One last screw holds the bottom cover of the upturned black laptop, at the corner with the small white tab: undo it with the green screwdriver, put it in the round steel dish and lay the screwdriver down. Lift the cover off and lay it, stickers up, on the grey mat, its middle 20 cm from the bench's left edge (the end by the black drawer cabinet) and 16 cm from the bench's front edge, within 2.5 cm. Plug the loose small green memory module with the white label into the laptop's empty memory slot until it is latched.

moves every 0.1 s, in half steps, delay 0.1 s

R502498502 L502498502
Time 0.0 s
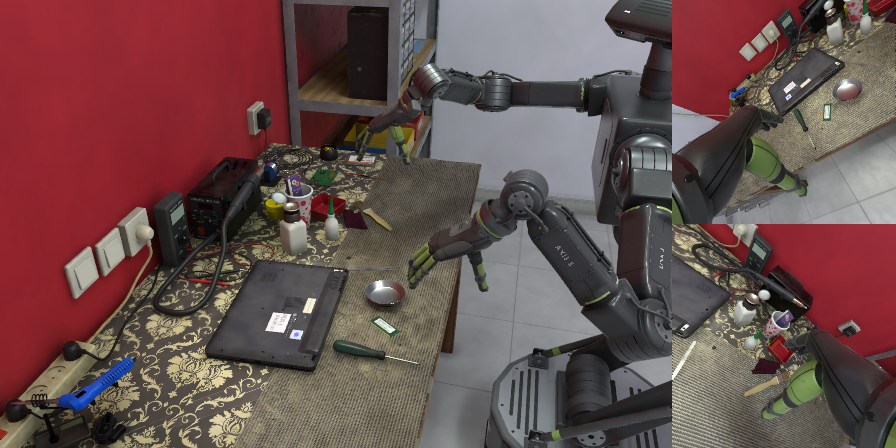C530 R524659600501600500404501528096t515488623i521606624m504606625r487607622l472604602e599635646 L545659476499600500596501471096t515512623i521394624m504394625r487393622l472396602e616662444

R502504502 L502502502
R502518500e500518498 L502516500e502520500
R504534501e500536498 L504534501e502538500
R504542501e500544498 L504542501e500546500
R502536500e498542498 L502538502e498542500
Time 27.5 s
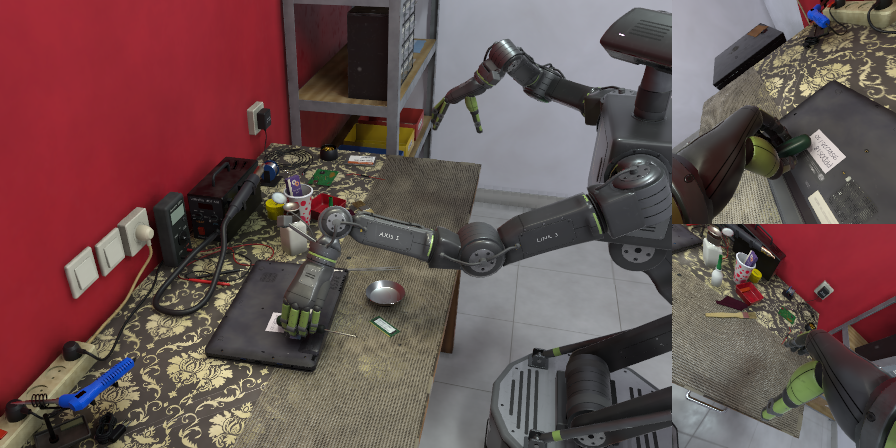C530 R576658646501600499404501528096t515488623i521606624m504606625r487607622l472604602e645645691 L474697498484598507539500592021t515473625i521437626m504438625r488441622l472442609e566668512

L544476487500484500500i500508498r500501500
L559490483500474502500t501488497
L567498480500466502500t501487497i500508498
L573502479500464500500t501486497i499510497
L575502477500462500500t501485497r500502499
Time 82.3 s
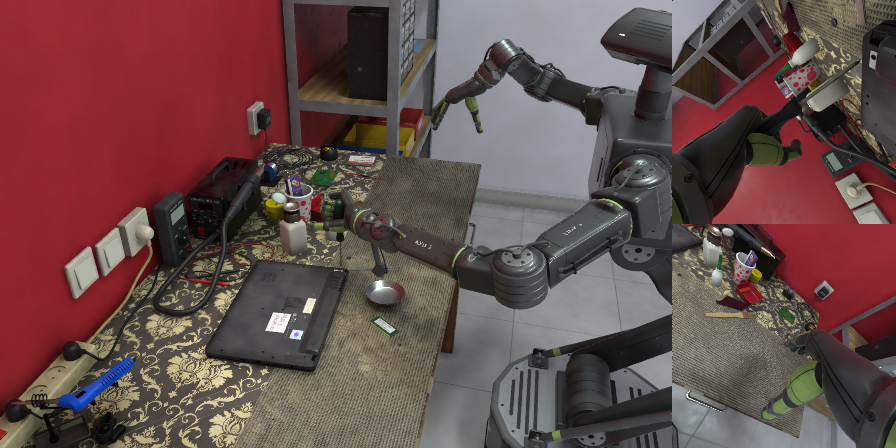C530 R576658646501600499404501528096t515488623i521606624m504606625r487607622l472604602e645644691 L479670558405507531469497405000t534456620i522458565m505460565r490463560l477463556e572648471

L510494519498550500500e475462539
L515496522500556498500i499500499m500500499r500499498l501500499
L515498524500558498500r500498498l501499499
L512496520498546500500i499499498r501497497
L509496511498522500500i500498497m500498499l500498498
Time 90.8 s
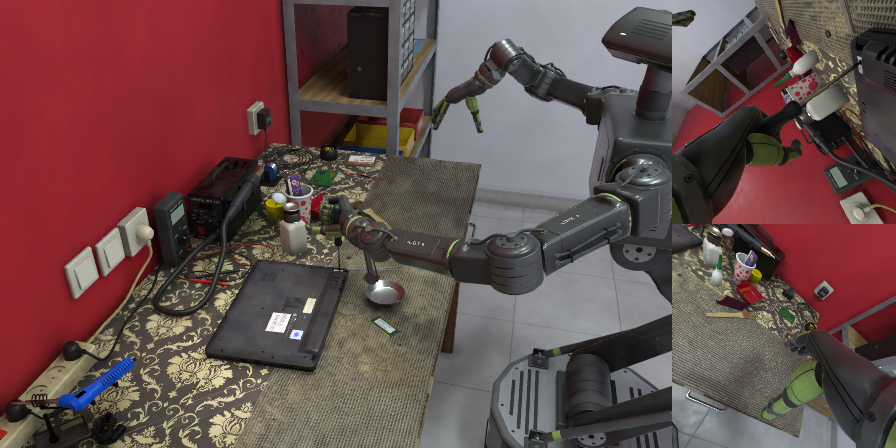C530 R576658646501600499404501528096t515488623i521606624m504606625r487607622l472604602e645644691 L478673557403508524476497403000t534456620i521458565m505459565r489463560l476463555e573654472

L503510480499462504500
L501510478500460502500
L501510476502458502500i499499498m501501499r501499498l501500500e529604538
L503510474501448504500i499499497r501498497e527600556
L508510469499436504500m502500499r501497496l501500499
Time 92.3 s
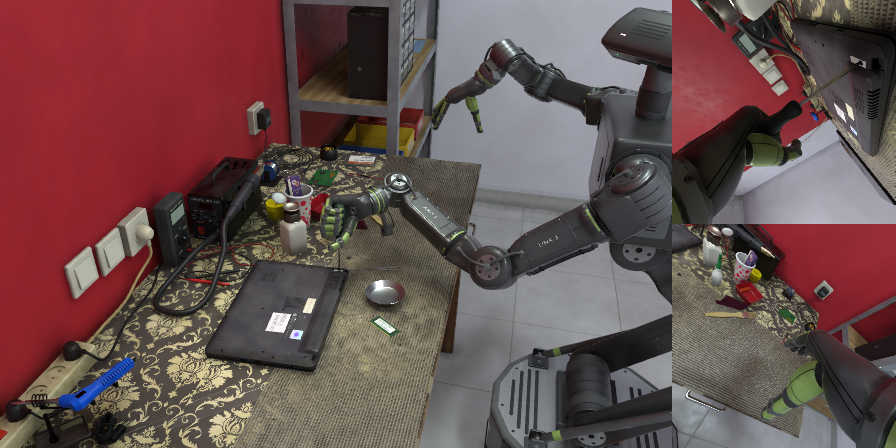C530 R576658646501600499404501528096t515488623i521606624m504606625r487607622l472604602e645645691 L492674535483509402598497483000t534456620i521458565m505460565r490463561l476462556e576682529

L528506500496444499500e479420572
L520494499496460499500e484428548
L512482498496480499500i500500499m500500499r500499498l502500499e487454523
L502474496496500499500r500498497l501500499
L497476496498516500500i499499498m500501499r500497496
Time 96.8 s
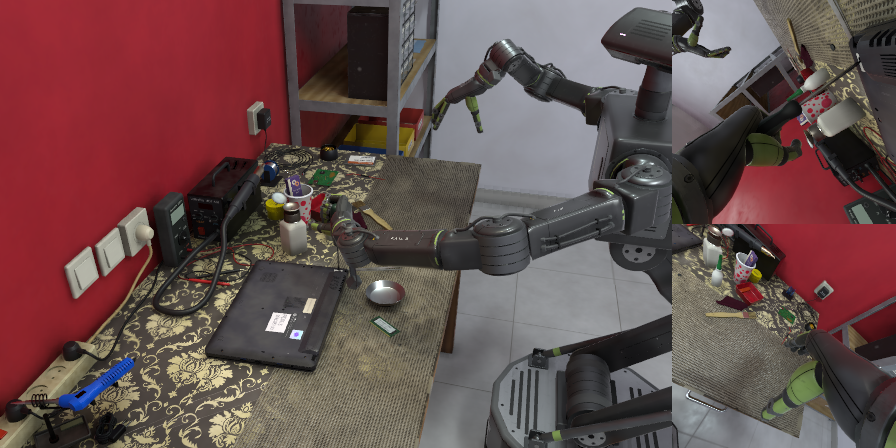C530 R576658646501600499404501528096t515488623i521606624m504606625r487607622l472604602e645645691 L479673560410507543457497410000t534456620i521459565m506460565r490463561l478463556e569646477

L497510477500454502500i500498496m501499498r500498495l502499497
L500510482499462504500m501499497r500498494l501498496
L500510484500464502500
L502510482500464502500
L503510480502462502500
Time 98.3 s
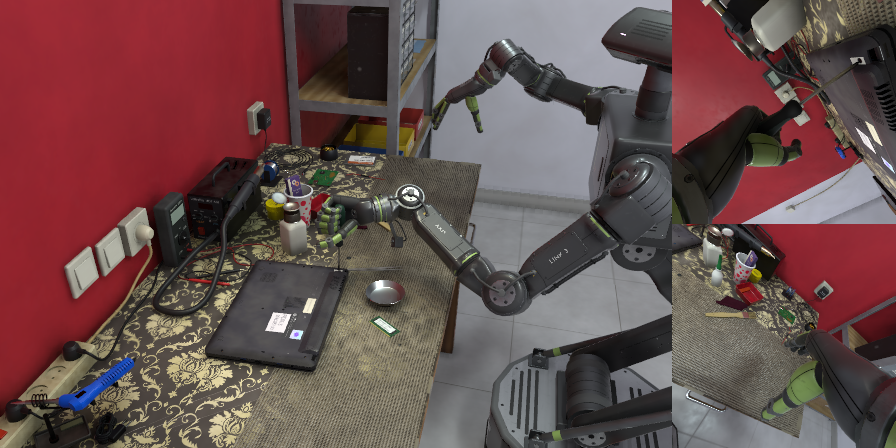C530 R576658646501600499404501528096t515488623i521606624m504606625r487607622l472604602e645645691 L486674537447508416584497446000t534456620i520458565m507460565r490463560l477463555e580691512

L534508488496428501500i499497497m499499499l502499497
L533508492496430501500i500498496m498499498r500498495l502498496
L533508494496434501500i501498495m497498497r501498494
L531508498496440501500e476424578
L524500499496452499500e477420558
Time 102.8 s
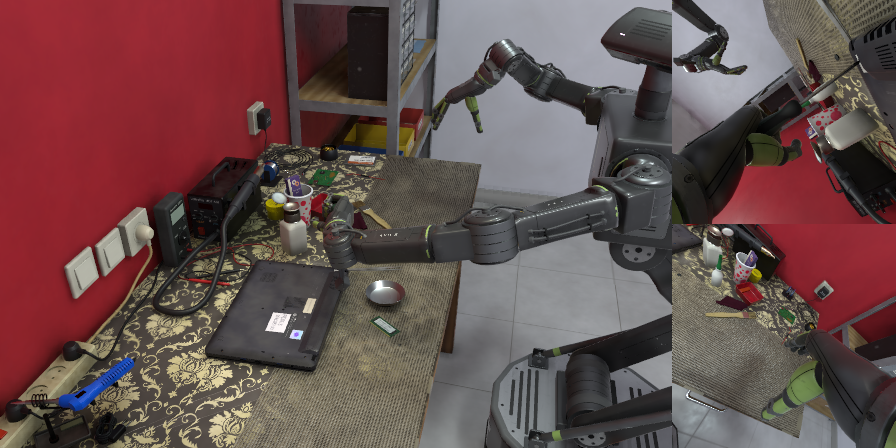C530 R576658646501600499404501528096t515488623i521606624m504606625r487607622l472604602e645645691 L483673565431507572427496431000t534456620i521458564m506460564r490463560l478463555e564645489

L497508494502486502500
L492508487502468502500i499500499m499500499r500499498l500499500
L489510476502448502500r500498497l499498499
L489510472502438502500i498499498m498500499r500497497l498498499
L495510473500446502500i499498497m499499498r501497496l499498497
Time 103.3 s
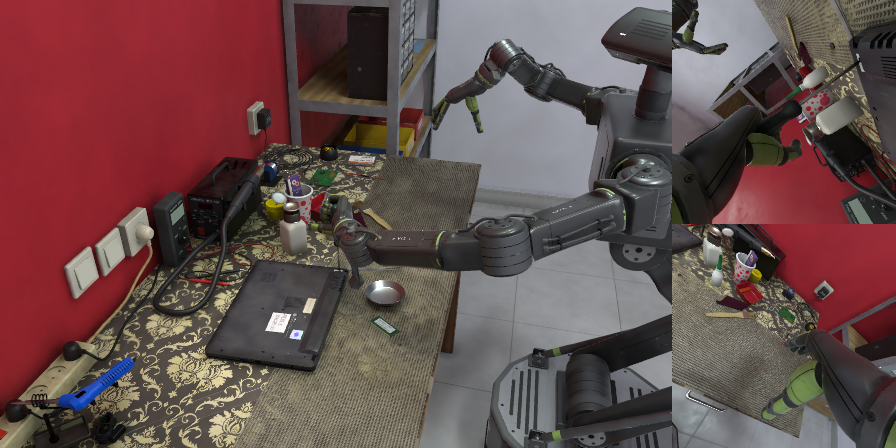C530 R576658646501600499404501528096t515488623i521606624m504606625r487607622l472604602e645645691 L479673560409508540459497409000t534456620i520458565m504460565r490463561l476462555e569646476

L499508480499458504500i500497496r501497495l501498497
L498508484499464504500i501498496m502499497r501498494l503498496
L500510484500466502500
L502510482500464502500i501500499m501500500r499499498l502500500
L503510480500462502500i501500498r498499497l503500500
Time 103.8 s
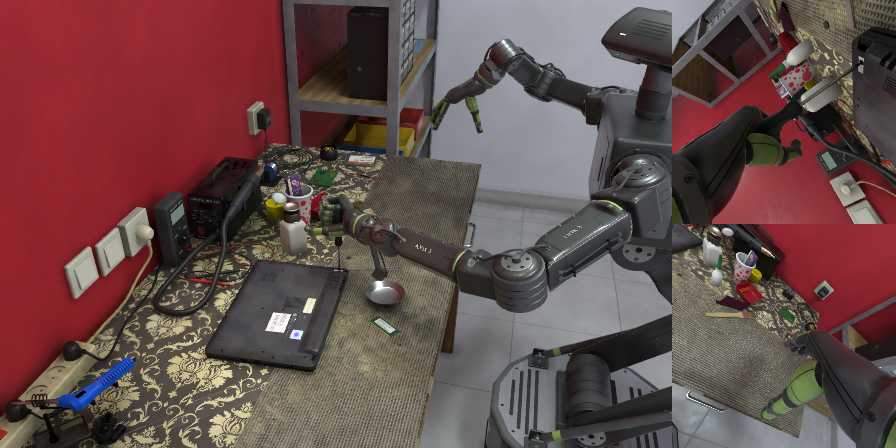C530 R576658646501600499404501528096t515488623i521606624m504606625r487607622l472604602e645645691 L478673554401508508491495400000t534456620i520459565m506460565r490463560l477463555e575662472

L503510478502460502500i502499497r498498497
L503510476501456504500i502498496m500499498r499497495l502500498
L507510473499442504500i501498495m500499497r500498495l501499497e527598570
L512510469500432502500i499498495m500499496r501498494l500498496
L516510468500426502500
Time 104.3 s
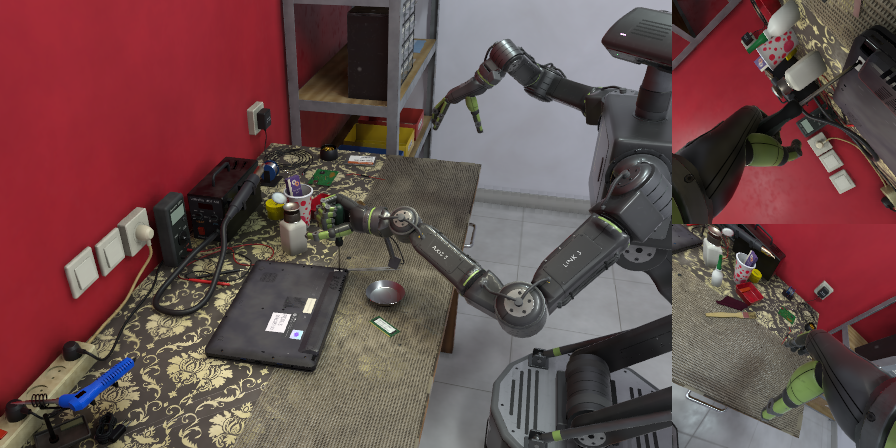C530 R576658646501600499404501528096t515488623i521606624m504606625r487607622l472604602e645645691 L479673545409508460540496408000t534456620i521459564m505460564r490463560l477463555e581686486

L520510468499426504500
L524510473498426504500i500499499m500499500r500499499l502499500
L527510475498426502500r500498498
L531510480498426502500i500498499r500497497e486488593
L532510484496426503500i500498497l502498498e479472588
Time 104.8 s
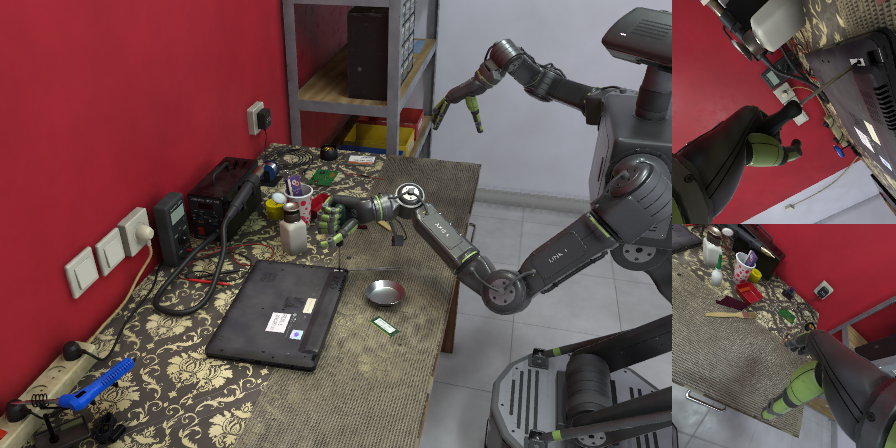C530 R576658646501600499404501528096t515488623i521606624m504606625r487607622l472604602e645645691 L488674536454509412588496453000t534456620i520458565m505460565r490463561l477463556e580691513

L532508486496428503500i501498496m500499498r500497495l501498497e478460592
L533510492496430501500i501498495m500500497r500498494l501498495e480450592
L531510496496434501500e479436588
L528508500496440499500e476420578
L524500499496454499500i499500499m500500499r500499498l501500500e481424556
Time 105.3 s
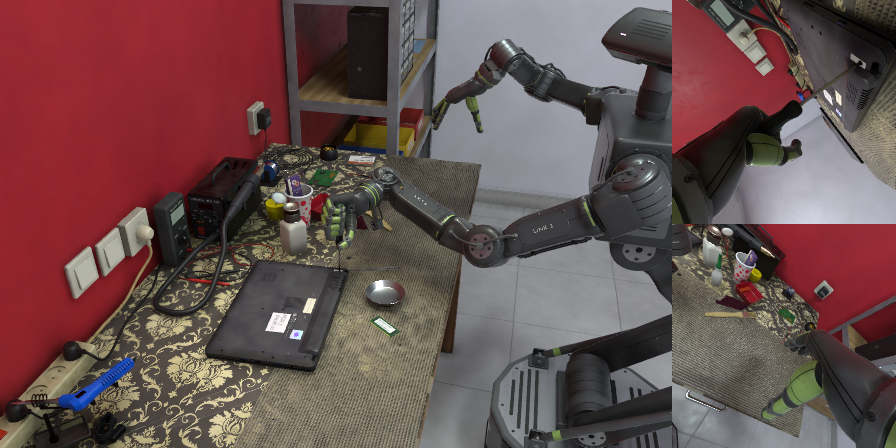C530 R577658646501600499404501528096t515488623i521606624m504606625r487607622l472604602e645645691 L497674535511508401599496510000t534456620i521458564m505460564r490463560l477463554e574675536

L516488498496472499500m500499500l501499500e486444532
L506478497496492501500i499499498r500497497e491476505
L499474496498508502500i500498497r500497496l501498498
L490484497500528500500i500498496m500499498r500498495l501498497
L480494497500548500500i501498495m500499497r500498494l501498496
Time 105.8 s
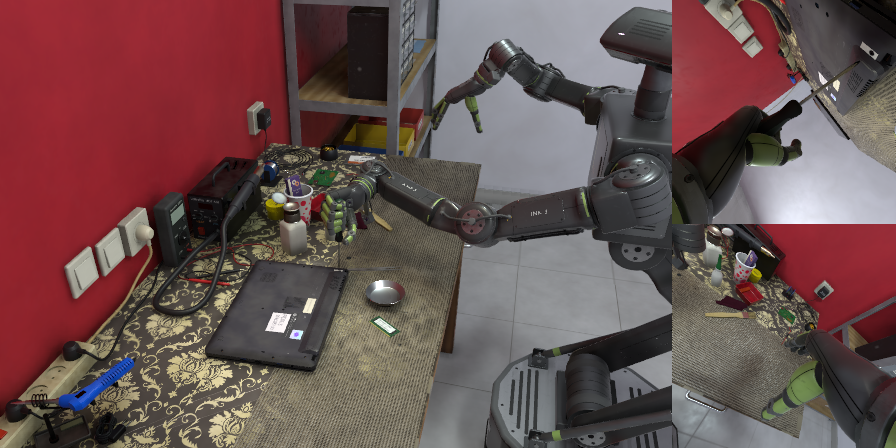C530 R576658646501600499404501528096t515488623i521606624m504606625r487607622l472604602e645644691 L497670535508507401600496508000t534456620i520458565m505460565r490463561l477463556e572672535

L474498499500560500500
L472500500500566500500
L465500510500584500500i500500499m500500499r500499498l501500499
L460498517500602498500i500499499r499498498
L462496527500610498500r499497497l501499498
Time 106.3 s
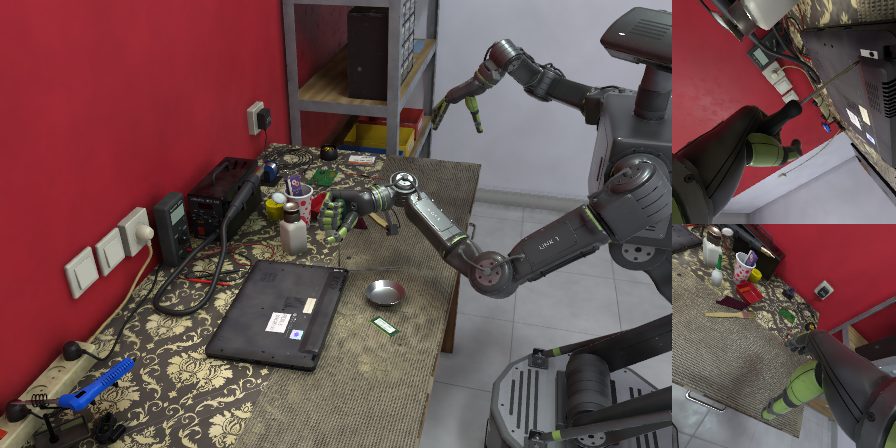C530 R576658646501600499404501528096t515488623i521606624m504606625r487607622l472604602e645644691 L484670540432507427573495432000t534456620i521458565m505460565r490463561l477463556e577687506

L467496536500610500500i500498498r499497496l501498497
L479498538502600500500i500498496r500498494l501497497
L487498537502588498500m500499498l501497496e492414388
L492496531502576498500e481394413
L496494518502556498500e479398443
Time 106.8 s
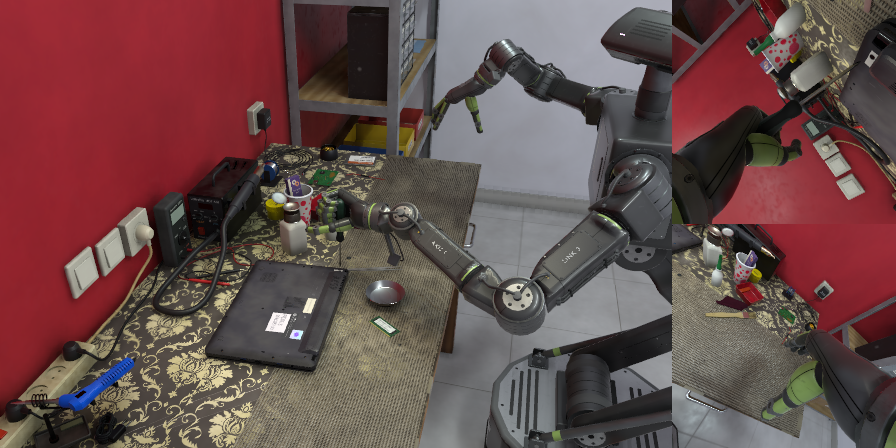C530 R576658646501600499404501528096t515488623i521606624m504606625r487607622l472604602e645645691 L479670553400506496504494400000t534456620i521458564m505460564r490463560l477463555e578672475

L500494512502542498500e478402467
L501494510502536498500e476396483
L499494508502534498500
L499496508500534498500
L500492512500538500500e479442526
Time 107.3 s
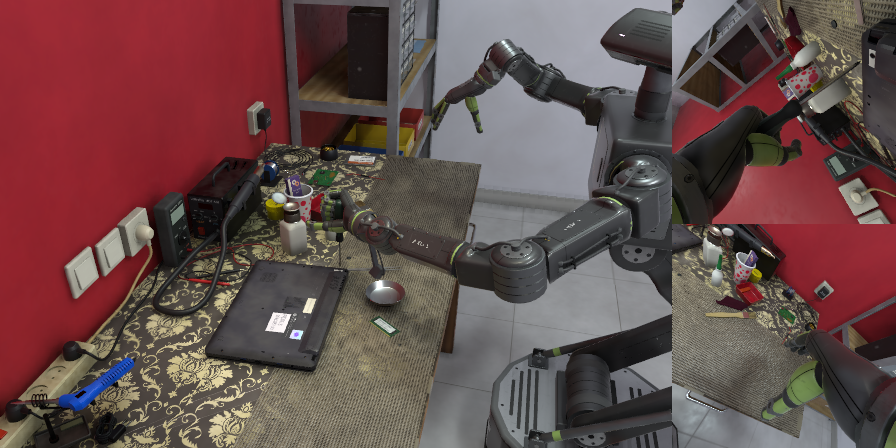C530 R576658646501600499404501528096t515488623i521606624m504606625r487607622l472604602e645645691 L479670558405506531469496405000t534456620i521458564m505460564r490463560l477463555e572647471

L508494519500548500500e477472537
L513500522500556498500e475488551
L515502524498558498500e469500573
L514496520498546500500
L509496511500524500500
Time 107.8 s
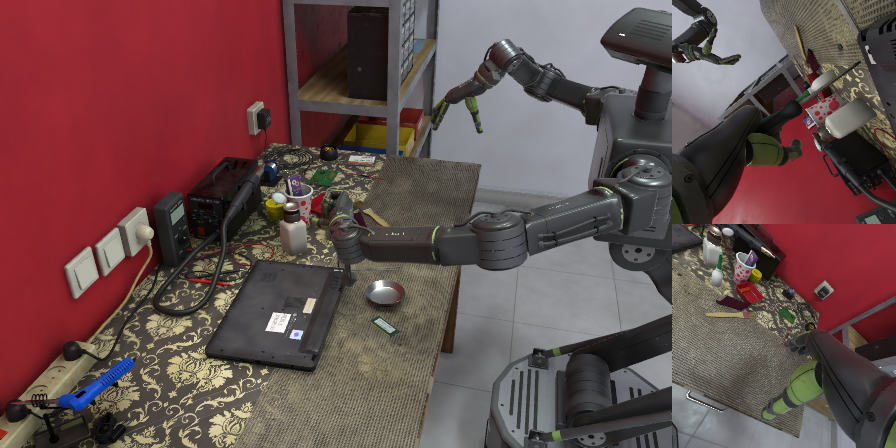C530 R576658646501600499404501528096t515488623i521606624m504606625r487607622l472604602e645645691 L483670565431507572428495431000t534456620i521458564m505460564r490463560l477463555e565644485

L505496505
hold
L502496500500500500500
hold
hold
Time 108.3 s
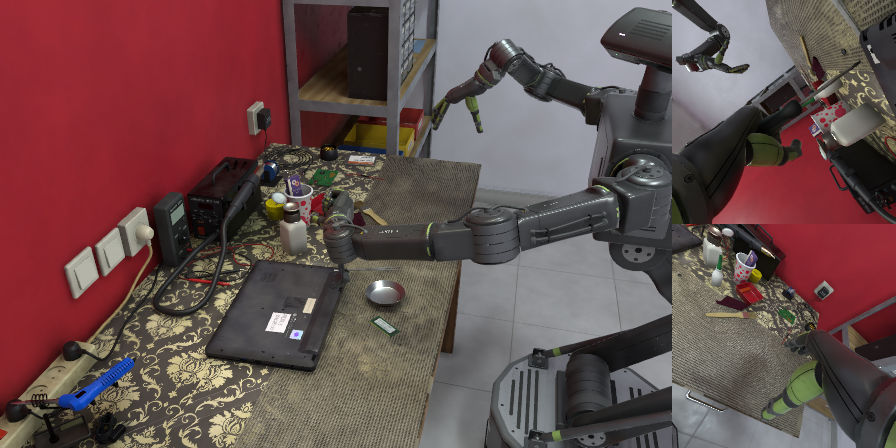C530 R576658646501600499404501528096t515488623i521606624m504606625r487607622l472604602e645645691 L483670565431507572427496432000t534456620i521458564m505460564r490463560l477463555e565644487

L502508500
L504516501500500498500
L504518501
L502514498
L502508498
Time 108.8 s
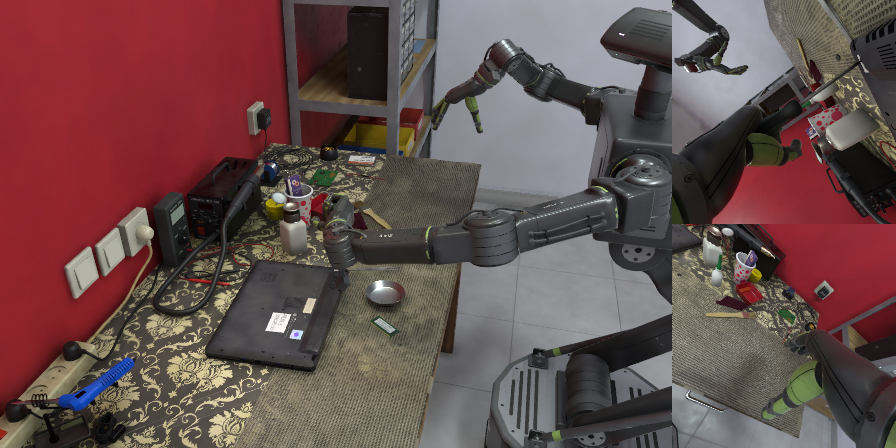C530 R576658646501600499404501528096t515488623i521606624m504606625r487607622l472604602e645645691 L483673565432507573427497432000t534456620i521458564m505460564r490463560l477463555e564646488

hold
hold
L495508493500484502500i500500498m500500499r500499498l501500500
L490510487500466502500r500498497
L489510476502450502500i500499497r501497497l501500499
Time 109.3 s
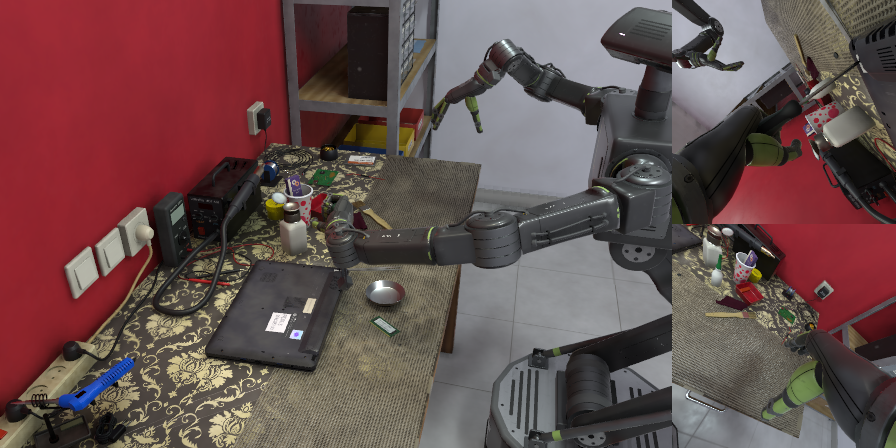C530 R576658646501600499404501528096t515488623i521606624m504606625r487607622l472604602e645645691 L481673564423508564436496423000t534456620i520459565m505460565r490463561l477463556e566645483

L490510470502438502500i501498496m500499498r501497496l501499497
L493510473500444502500r501497495l501498496
L499510478499456504500i501498496m501498497r500498494l501497496
L500510482499460504500
L500512482500460502500i499500499m500500499r499499498l501500500
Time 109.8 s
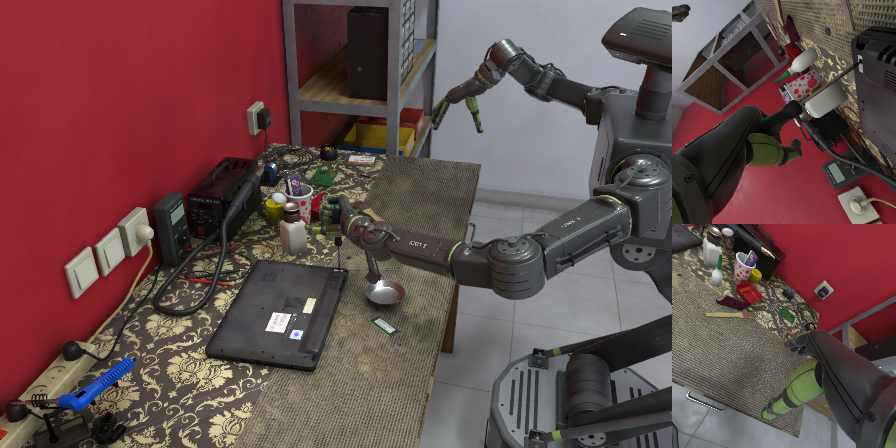C530 R576658646501600499404501528096t515488623i521606624m504606625r487607622l472604602e645645691 L478673557403508522477496403000t534456620i521458564m506459564r491463560l477463555e573654471

L503512478500460502500r499498497
L503512476500456502500i499498498m499500500e533612526
L501510474502452502500i500498496m499500499r499497495l502498498e529604542
L506510472501444504500m499499498r500498495l502498497e527600560
L510510467499432504500i501498495m500499497r500498494l502497496
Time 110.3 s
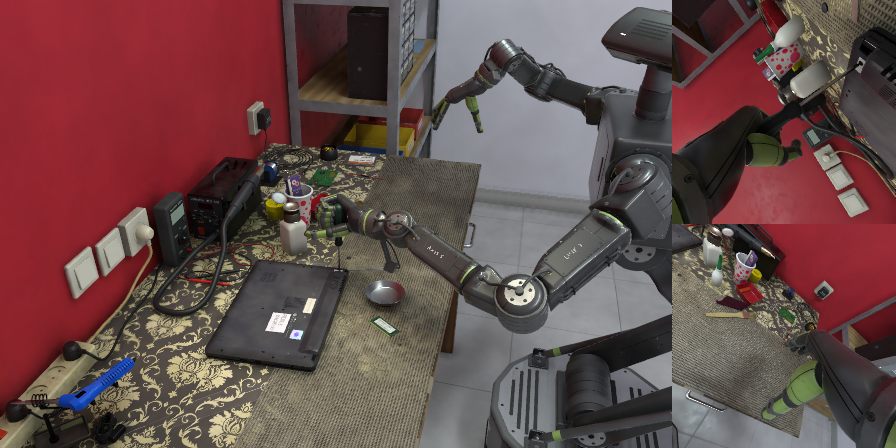C530 R576658646501600499404501528096t515488623i521606624m504606625r487607622l472604602e645645691 L478673549402508481519496402000t534457620i520458565m505460565r489463560l477463555e579678479

L514510466500426502500
L520510468500426502500
L524510473498426504500i500500499m501500500r501499499l500499499
L527510475498426504500r501498498
L531510478498426502500i500499498r501497497l499499498e488498595
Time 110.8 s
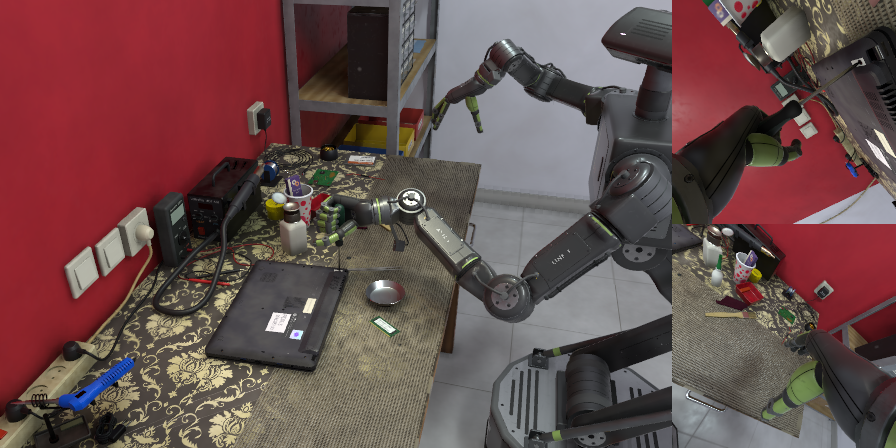C530 R576658646501600499404501528096t515488623i521606624m504606625r487607622l472604602e645645691 L484674539435509425575496434000t534456620i520459565m506460565r490463561l477463555e580690505

L533510482496428501500i501498496m501499498r500497496e478478590
L534508486496428501500m501499497r500498495l501498497e478466592
L534508490496428501500i501498495m500498497r500498494l502497496e482454596
L533508496496432501500
L530510500496440501500i499500499m499500500r499499498l502500499
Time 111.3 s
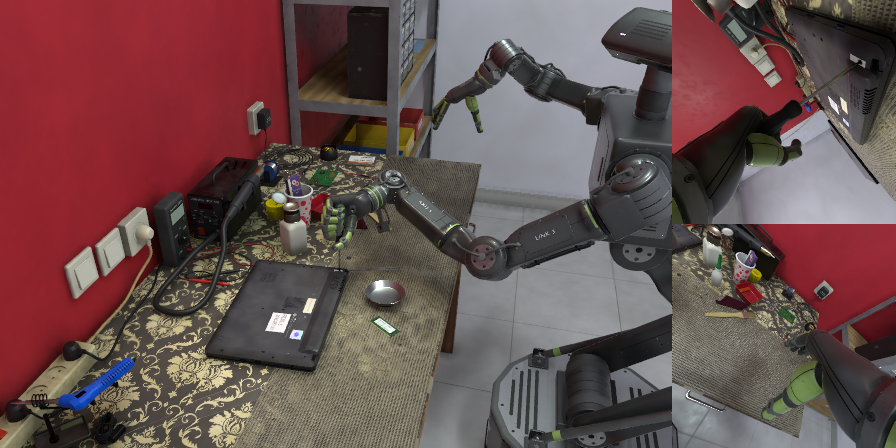C530 R576658646501600499404501528096t515488623i521606624m504606625r487607622l472604602e645645691 L495674535499509400600496499000t534456620i521458564m506460564r490463560l477463555e574679530

L524502499496452499500i499499499r499498497e485430569
L518490498496468499500i499498498m499500499e485440540
L508480497i500498496m499500498r500497495l502498498e491466511
L501474496498506502500m499499497r500498495l501498497
L490480497498526500500i501498495m500499497r500498494l501497497
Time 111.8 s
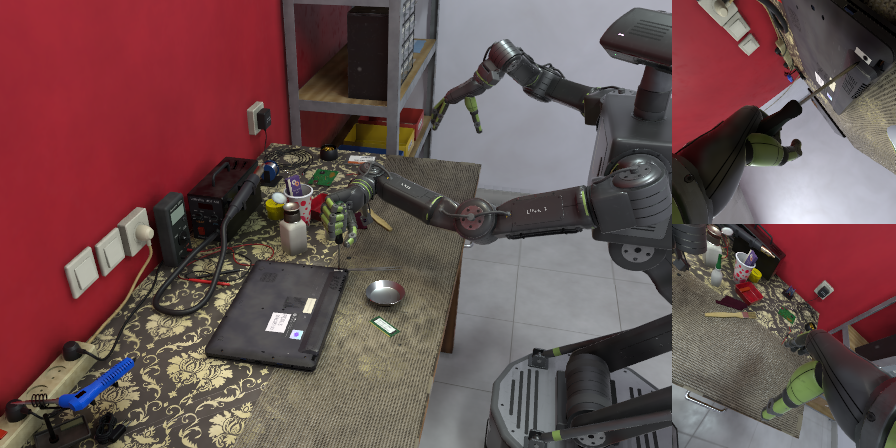C530 R576659646501600499404501528096t515488623i521606624m504606625r487607622l472604602e645645691 L498671535513507401599496512000t534456620i520458565m504460564r490463560l477463555e571669537

L482492498500546500500
L476498499500558500500
L472500500500566500500
L463500507500582500500
L458500515500600498500e522530358
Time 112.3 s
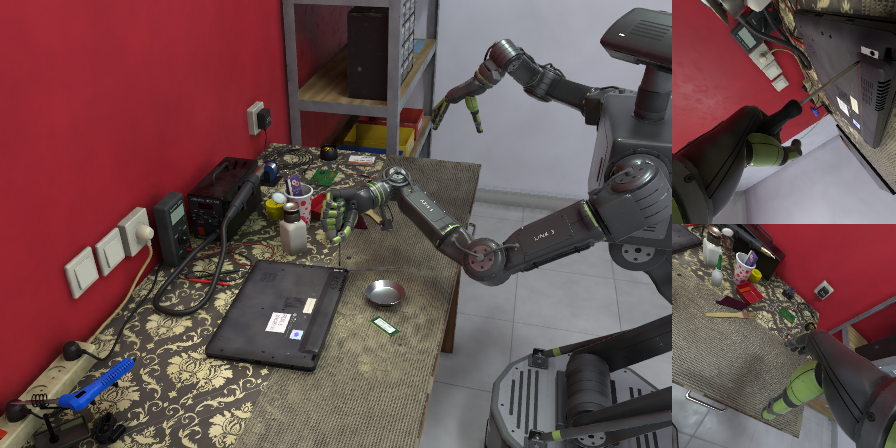C530 R576658646501600499404501528096t515488623i521606624m504606625r487607622l472604602e645645691 L487671537450507414586496450000t534456620i521458564m505460564r490463560l477463555e575684513

L462498525500608498500e523504348
L469498534500608500500e520478357
L479498538502600500500e514454377
L487498539502592498500e499422395
L490494533502580498500e486398418
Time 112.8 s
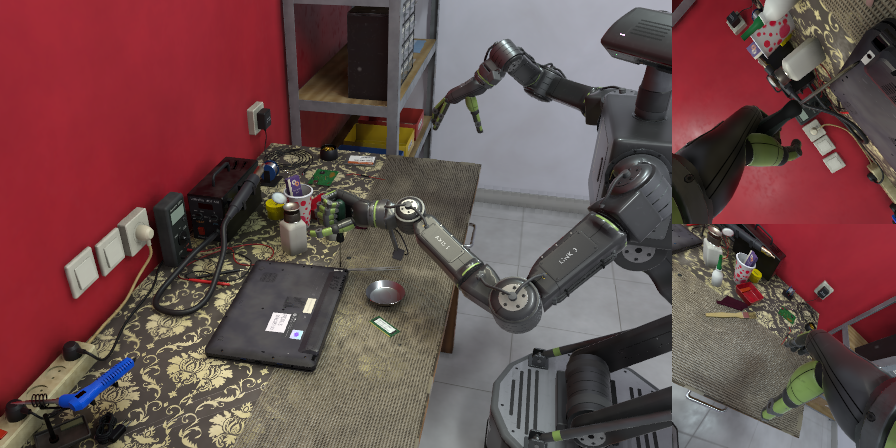C530 R576658646501600499404501528096t515488623i521606624m504606625r487607622l472604602e645645691 L479670551401506488512495401000t534456620i521458564m505460564r490463560l477463555e578675478

L495494522502562498500
L500494514502548498500
L500494512502542498500
L498494512502540498500
L498494512502540498500e473426523
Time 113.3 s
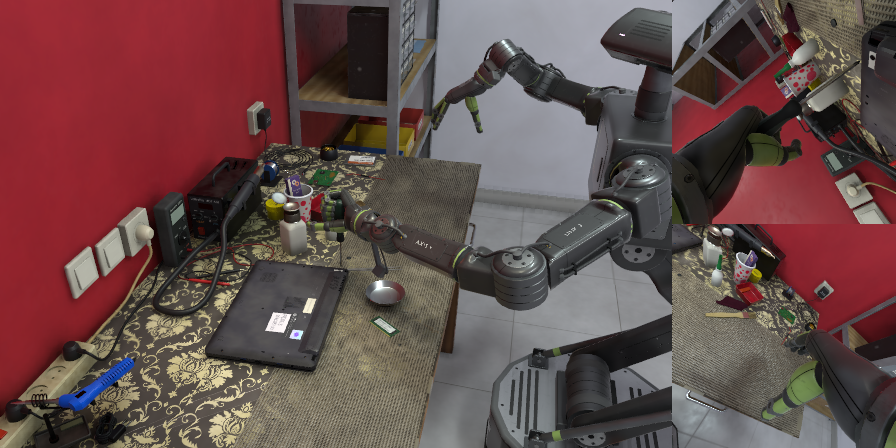C530 R576658646501600499404501528096t515488623i521606624m504606625r487607622l472604602e645645691 L479670558405506531469496405000t534456620i521458564m505460564r490463560l477463555e573650471

L504494517500548498500
L511496522498554498500
L513494522500558500500
L513496522500554500500
L510496515498532500500
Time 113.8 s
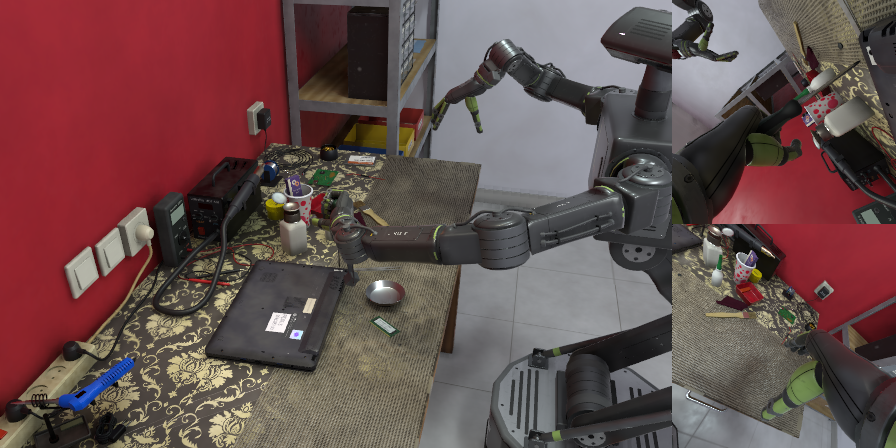C530 R576658646501600499404501528096t515488623i521606624m504606625r487607622l472604602e645644691 L482670564428507569430496428000t534456620i521458564m505460564r490463560l477463555e565643485

L505496507
hold
hold
L502506500
L502516502
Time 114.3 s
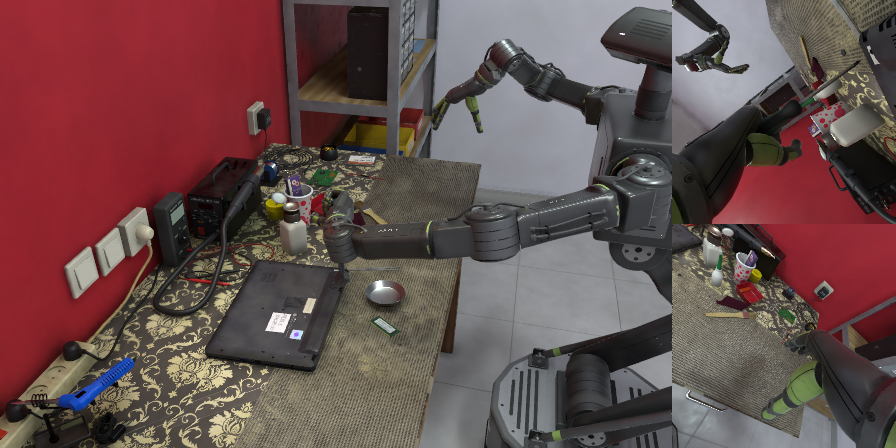C530 R576658646501600499404501528096t515488623i521606624m504606625r487607622l472604602e645644691 L483671565431507572427496431000t534456620i521458564m505460564r490463560l477463555e564643488

L502518502
L502514500
L502506498
L502506498500500500500
hold
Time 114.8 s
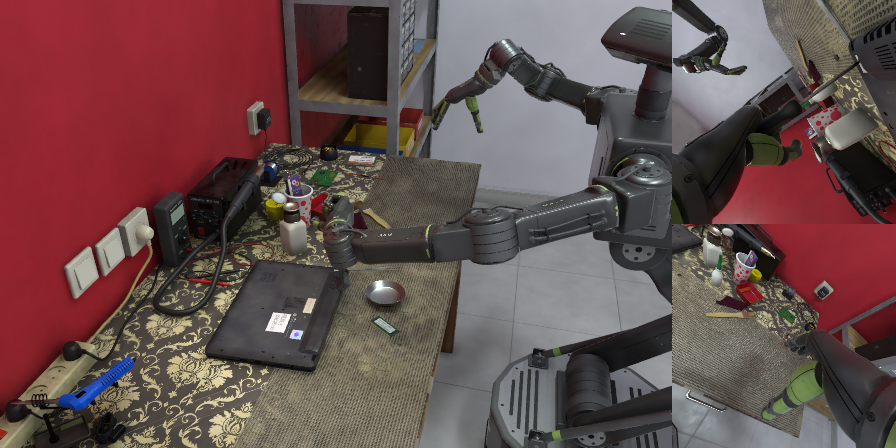C530 R576658646501600499404501528096t515488623i521606624m504606625r487607622l472604602e645644691 L483673565431508572427496431000t534456620i521458564m505460564r490463560l477463555e564645489

L502504500
hold
L502504498502498500500
L497506494502484500500
L492508487502468502500
L491508479502450502500
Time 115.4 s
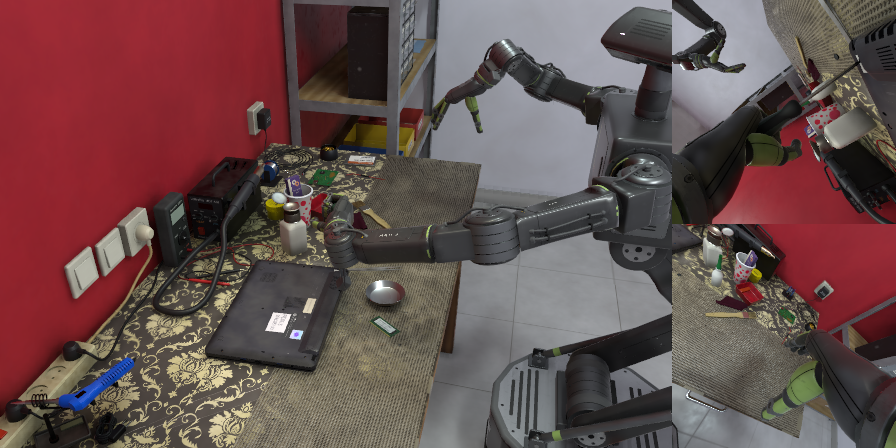C530 R576658646501600499404501528096t515488623i521606624m504606625r487607622l472604602e645644691 L481673564423508564436496423000t534456620i521458564m505460564r490463560l477463555e566644483

L489508474502438502500
L493508475502446502500
L499510480500458502500
L500510484500464502500i500500499m501500500r500499498l501500499
L502510486500466502500i500499499r500498498
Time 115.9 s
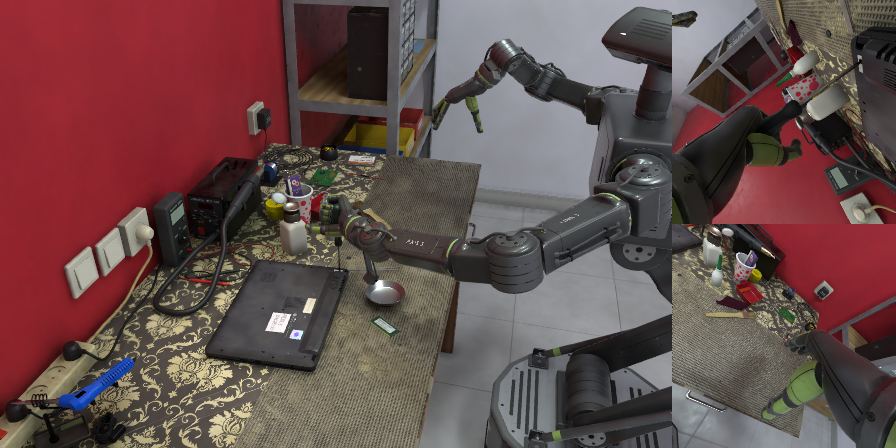C530 R576658646501600499404501528096t515488623i521606624m504606625r487607622l472604602e645644691 L478673557404508527473496404000t534456620i521458564m505460564r490463560l477463555e573652472

L502510484502466502500m502499500r500497497l501500498
L503510480502462502500i500498497m501498499l501499497
L501510478500460502500i500498496m501498498r501497495l501499496
L503510476501456504500i500498495m499498497r501498494l501498496
L507510475501444504500e528602568
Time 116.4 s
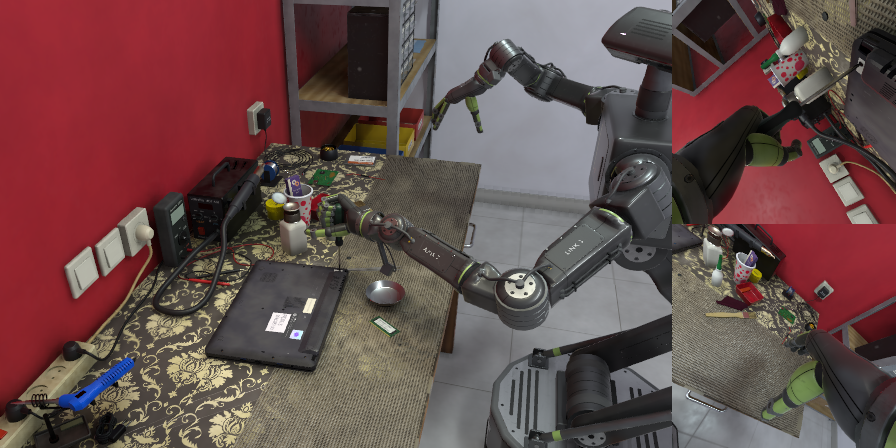C530 R576658646501600499404501528096t515488623i521606624m504606625r487607622l472604602e645644691 L478673551401508491509496401000t534457620i520458565m506459565r491463560l477463554e579676477

L510510467500432502500
L514510466499426504500
L518510468499426504500
L524510471499426504500i501500499m500501500r499499498l501499500
L528510473498426504500i501499499l502499500
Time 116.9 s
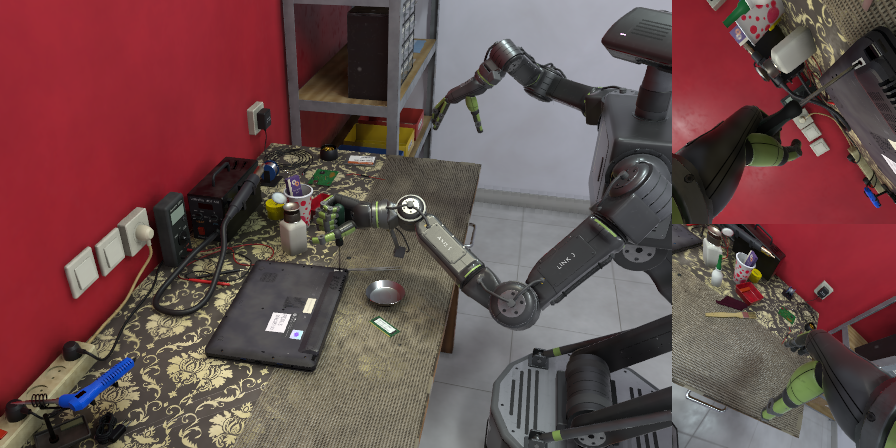C530 R576658646501600499404501528096t515488623i521606624m504606625r487607622l472604602e645645691 L483674540426509433567496426000t534456620i520458565m506460565r490463560l477463555e582692502

L531510478498426502500i501499498m499501499r498498497e486492593
L533508482496426501500i501498497m499500498r499497496l502498499e478474590
L532508486496426503500i500498496m499500497r500498495l502498498e480462592
L534508490496428501500i500498495m500499496r501498494l501497496
L533508496496434501500
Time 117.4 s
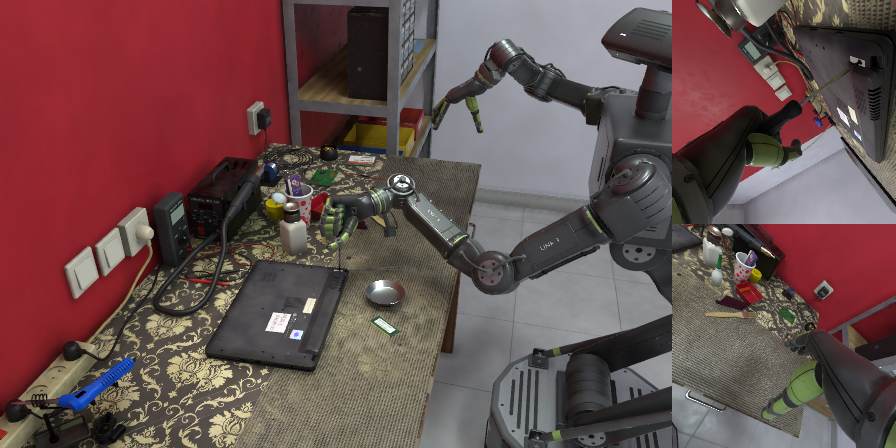C530 R576658646501600499404501528096t515488623i521606624m504606625r487607622l472604602e645645691 L491674535477509403597497477000t534456620i521458565m505461564r490463560l477463556e577683527

L530508500496440499500e478426578
L524500499496454499500i500499499m501499501r500499498l500500499e479426556
L517488496496470499500i500499498m501498501r500498497l500500498e484440532
L506480497496490499500m501497501r500497496e489472507
L501476496498506502500i499498497l501499497e494504483
